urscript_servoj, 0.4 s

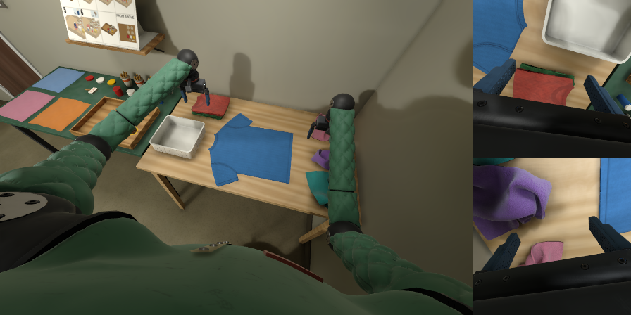R joints 23 9 -7 94 12 -116 8, 787 -258 900, 0 0 -100, 0 100 0, 110. L joints 39 41 -34 92 53 -104 27, 817 387 979, 0 0 -100, 0 100 0, 110. Torso joints 857. Base. Camera 133 19 1603, 53 13 -84, 23 -97 0
servoj([0.4076, 0.1488, -0.1213, 1.6388, 0.2033, -2.0173, 0.1435]) # right
rq_move(0) # right
servoj([0.6745, 0.7181, -0.5997, 1.5985, 0.9235, -1.8080, 0.4721]) # left
rq_move(0) # left
set_torso([0.857])
set_base([0.000, 0.000, 0.0000])

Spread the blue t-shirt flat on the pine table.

servoj([0.6657, 0.7027, -0.6058, 1.6320, 0.9166, -1.8226, 0.5098]) # left
set_base([0.009, 0.020, 0.0001])
